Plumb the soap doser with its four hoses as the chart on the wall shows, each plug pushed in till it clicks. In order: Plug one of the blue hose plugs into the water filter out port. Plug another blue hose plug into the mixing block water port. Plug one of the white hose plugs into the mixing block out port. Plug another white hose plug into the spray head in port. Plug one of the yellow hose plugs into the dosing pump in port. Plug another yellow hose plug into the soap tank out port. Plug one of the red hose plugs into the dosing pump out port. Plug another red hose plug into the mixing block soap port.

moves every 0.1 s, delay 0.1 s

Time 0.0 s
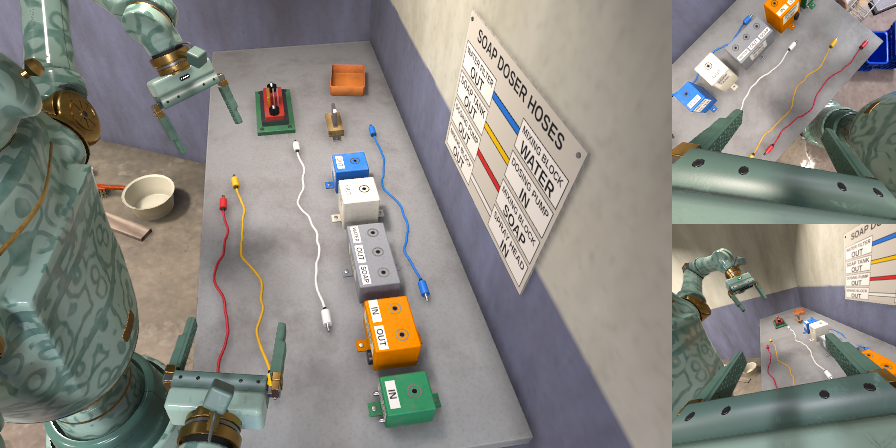C547 R466640337504507600600503495110e412685266 L441636434534590473423510437110e363579489

hold
B501503500
B503511502
L500500501 B506522503
B510533505
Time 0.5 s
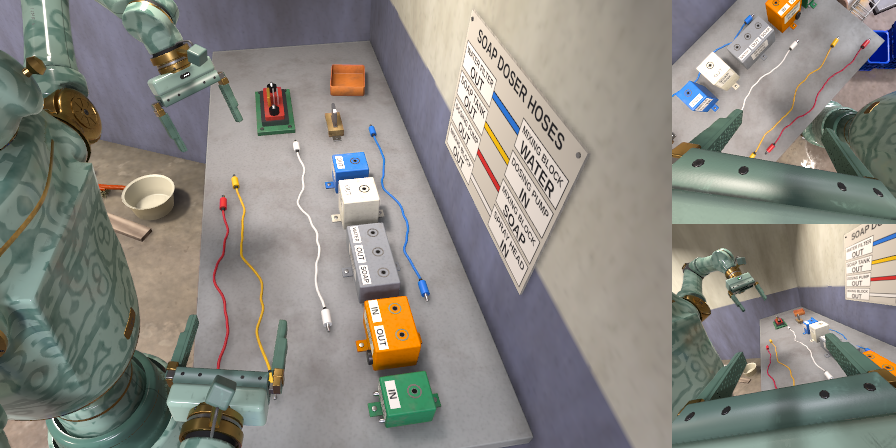C547 R467640341504507600600503496110e414685271 L441636438534590474423511437110e363578494

B513542506
B515550508
B516557509
R499499501 B517562509
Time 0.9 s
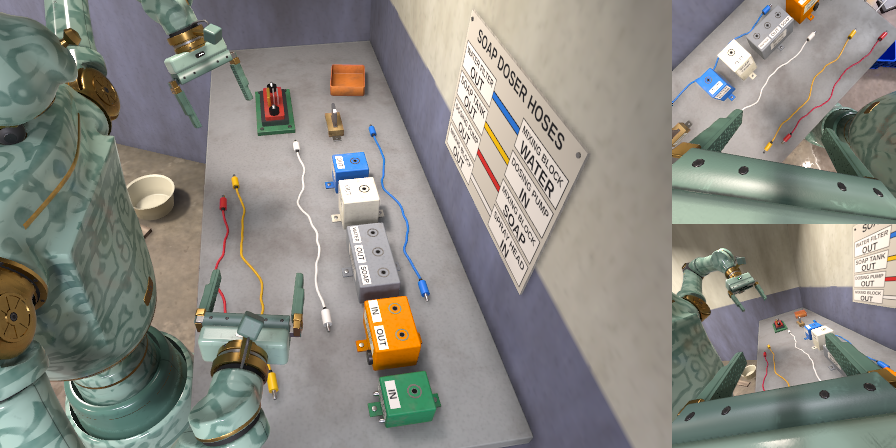C547 R472640364502507600600503498110e420685293 L444636461534590475425510435110e365578515

B518565509
B519566510
B519564510
B517559509
